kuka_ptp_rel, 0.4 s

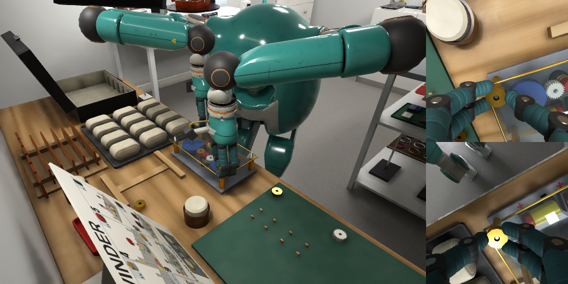R joints 123 58 -76 135 102 -85 63, 331 -73 875, 0 0 -100, 75 66 0, 13, tips 0 -18 145, 12 13 147, -12 12 146. L joints 131 53 -92 100 -74 79 -62, 501 66 875, -1 0 -100, -69 -72 1, 13, tips 0 17 145, 12 -12 146, -12 -14 146. Torso joints 359. Base. Camera 953 273 1291, -73 -37 -57, -45 89 -1

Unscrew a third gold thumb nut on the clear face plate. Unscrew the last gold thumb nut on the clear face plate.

R: PTP_REL {A1 -2.47, A2 -0.56, A3 2.84, A4 -0.08, A5 -0.47, A6 -2.22, A7 -49.88}
R: GRIP(0.2)
R: SET_thumb({thumb_x 0.0, thumb_y 2.6, thumb_z -1.6})
R: SET_index({index_x 0.0, index_y -2.5, index_z -1.5})
R: SET_middle({middle_x 0.0, middle_y -1.5, middle_z -0.6})
L: PTP_REL {A1 3.64, A2 -0.34, A3 -4.83, A4 0.09, A5 2.37, A6 -2.86, A7 49.51}
L: GRIP(0.0)
